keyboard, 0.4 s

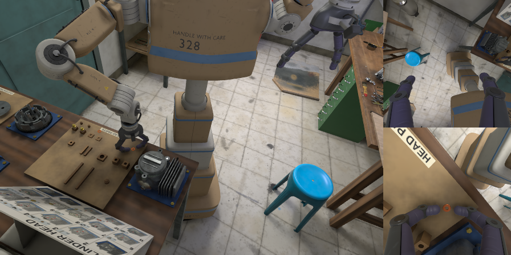R -159 792 568, 0 100 0, 92 0 40, 24, tips 0 -21 130, 0 20 130. L 340 305 528, 0 100 0, -100 0 -9, 126, tips 0 75 146, 0 -74 147. Base. Camera 790, 8 74 67, 99 -10 0

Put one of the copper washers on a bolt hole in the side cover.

R> f1 x14 thumb 0 8 0 index 0 -8 0
